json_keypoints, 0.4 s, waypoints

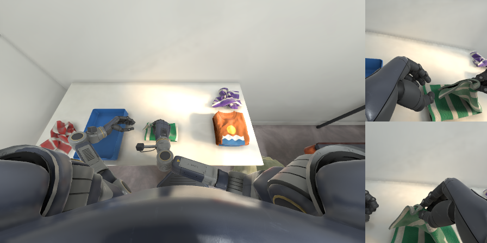R 388 153 151, 50 49 -72, 87 -28 41, 1, tips 14 36 125, 22 52 126, 1 52 126, -12 47 122, -28 49 109. L 399 286 126, 6 -83 -56, -100 -5 -4, 21, tips 15 -30 123, 21 -66 125, 4 -68 125, -12 -68 121, -28 -70 109. Base. Head 0 62. Camera 96 2 746, 47 0 -88, 0 -100 0
{"right": {"points": [328.7, 94.4, 237.1, 379.4, 155.9, 146.8, 397.4, 150.1, 155.4], "thumb": [14.1, 35.9, 124.9], "index": [21.7, 51.6, 126.0], "middle": [1.2, 51.7, 126.0], "ring": [-12.1, 47.3, 121.7], "little": [-27.7, 49.2, 109.2]}, "left": {"points": [391.8, 385.6, 192.6, 378.6, 285.3, 124.9, 420.0, 287.4, 126.4], "thumb": [15.4, -30.4, 123.2], "index": [20.7, -65.5, 124.9], "middle": [3.8, -68.1, 125.0], "ring": [-12.5, -68.1, 121.4], "little": [-27.6, -70.1, 109.4]}, "base": [0.0, 0.0, 0.000], "head": [-0.001, 1.081]}

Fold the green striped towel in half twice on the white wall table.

{"right": {"points": [328.8, 94.2, 237.2, 379.8, 155.6, 147.1, 397.1, 150.1, 155.3], "thumb": [20.1, 76.1, 103.8], "index": [18.3, 28.1, 114.2], "middle": [4.6, 39.5, 119.3], "ring": [-12.0, 47.3, 121.7]}, "left": {"points": [389.5, 355.8, 177.0, 369.9, 253.1, 113.9, 415.6, 254.1, 114.7], "thumb": [14.5, -26.4, 124.3], "index": [20.7, -67.2, 125.3], "middle": [3.8, -67.8, 125.0], "ring": [-12.5, -67.9, 121.4], "little": [-27.5, -69.9, 109.3]}, "base": [0.1, 0.0, 0.000]}
